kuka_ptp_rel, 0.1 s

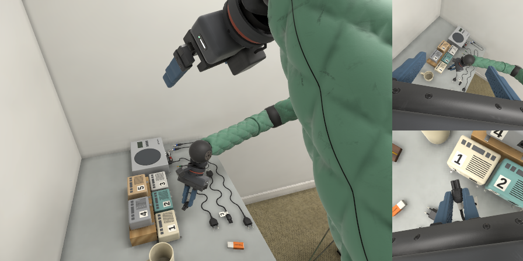R joints 26 40 -40 104 53 -70 -14, 754 -195 119, 28 38 -88, 80 -59 0, 19. L joints 69 31 -36 117 -100 86 19, 722 27 724, 36 -69 -63, -84 -54 12, 110. Torso joints 890. Camera 757 390 840, -6 -83 -55, -100 8 -1

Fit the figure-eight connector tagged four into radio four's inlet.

R: PTP_REL {A1 0.11, A2 -0.42, A3 0.33, A4 -0.33, A5 -1.60, A6 -0.27, A7 2.58}
R: GRIP(0.0)
